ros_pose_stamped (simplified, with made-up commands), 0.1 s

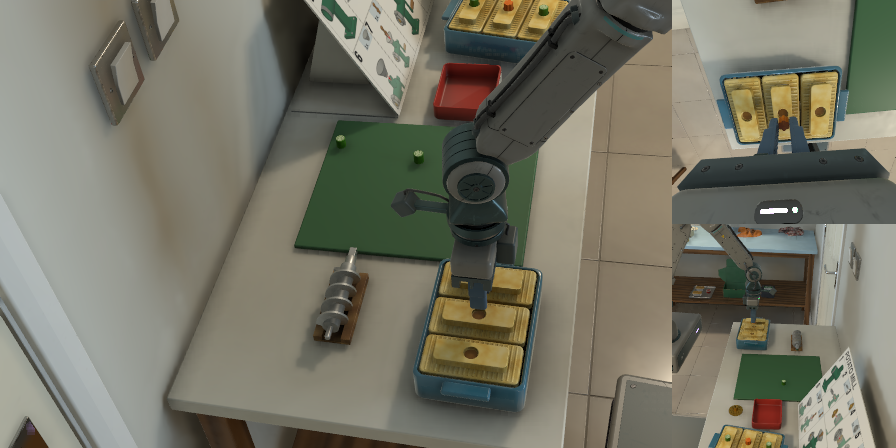R 423 182 107, 0 0 -100, 7 -100 0, 15. Base. Camera 245 924 1047, 30 -63 -72, -94 -31 -13
pose: {position: {x: 0.4233, y: 0.1820, z: 0.1072}, orientation: {x: 0.999, y: 0.033, z: -0.002, w: 0.002}}
gripper: {position: 0.0153}
base: {forward: 0.0000, left: 0.0000, turn_left: 0.000}

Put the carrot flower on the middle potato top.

pose: {position: {x: 0.4243, y: 0.1821, z: 0.1061}, orientation: {x: 0.999, y: 0.033, z: -0.002, w: 0.002}}
gripper: {position: 0.0150}
base: {forward: -0.0001, left: 0.0000, turn_left: 0.000}
